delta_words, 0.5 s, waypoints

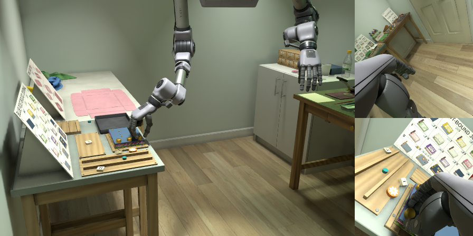R -155 548 1331, -8 100 -3, -92 -8 -38, 24, tips 15 28 124, 22 66 125, 5 67 125, -11 40 66, -27 38 59. L 500 329 1331, 0 100 0, 18 0 98, 96, tips 15 12 123, 26 -105 124, 5 -106 125, -16 -106 122, -40 -102 103. Base. Camera 595, 0 33 94, 100 0 0

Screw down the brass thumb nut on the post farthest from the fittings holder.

R right 1 near 3 tipaway 0 close 10t500505500i500495500m500495500r500499500l500500500 B500500500
